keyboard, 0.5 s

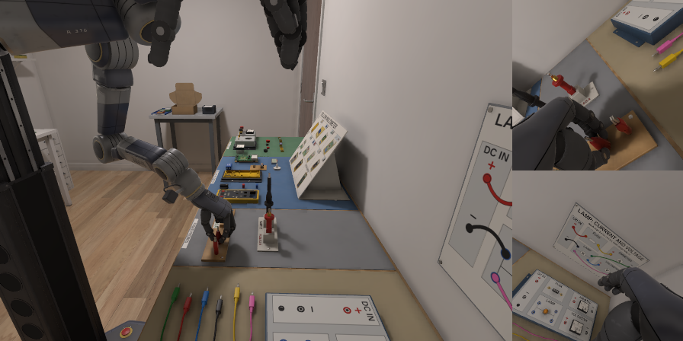R -30 -8 257, 0 100 0, 99 0 -12, 96, tips 15 -12 123, 21 106 124, 4 106 125, -13 107 122, -28 104 102. L -106 452 616, 0 100 -1, -100 0 4, 11, tips 15 -32 125, 24 -57 126, 6 -59 125, -10 -40 63, -21 -39 57. Base. Camera 482, 0 38 93, 100 0 0

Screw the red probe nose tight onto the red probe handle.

L> d10 r38 w1 q15 x11 thumb 1 -2 -1 index 0 1 -1 middle 0 1 -1 ring 0 -1 -4 little 0 -1 -3
